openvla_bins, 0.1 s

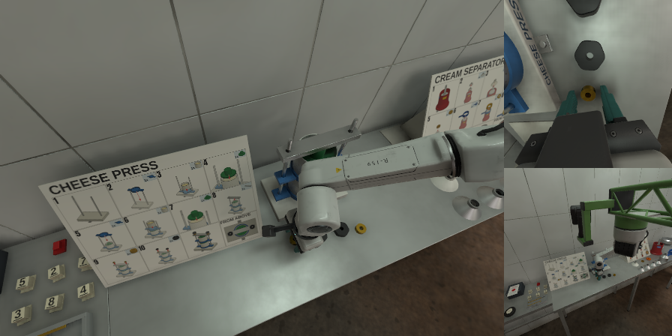R 117 191 651, -3 49 87, 35 82 -45, 46. Base. Camera 667, 0 -56 -83

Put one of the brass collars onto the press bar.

128 128 129 128 128 128 124 128 128 128
